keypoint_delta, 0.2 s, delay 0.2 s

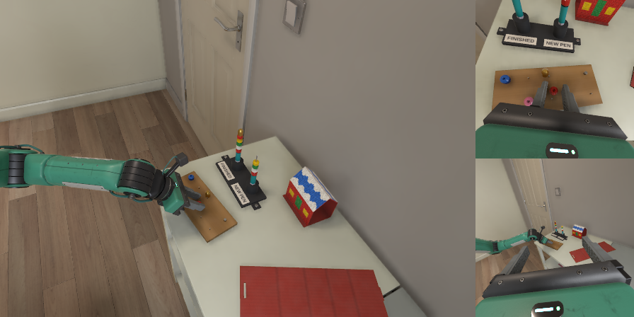R -111 355 -3, 24 17 96, 97 -4 -24, 110. L -63 705 508, 63 74 25, 37 0 -93, 30. Base. Camera 737, 5 72 69, 100 -7 0

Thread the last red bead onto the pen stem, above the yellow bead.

R500500500499500500499500500 L500505500500500501500499501 B500500500
